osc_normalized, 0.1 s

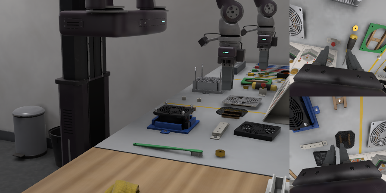R 427 -86 927, -1 -1 -100, 1 100 -1, 17. L 491 330 936, 1 0 -100, -1 100 0, 55. Base. Camera 642 -1237 1163, -38 89 -23, 92 39 0

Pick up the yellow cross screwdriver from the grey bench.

[0.000, 0.000, 0.000, 0.000, 0.000, 0.000, 0.64, 0.000, 0.000, 0.000, 0.000, 0.000, 0.000, -0.16, 0.051, 0.106, 0.001]
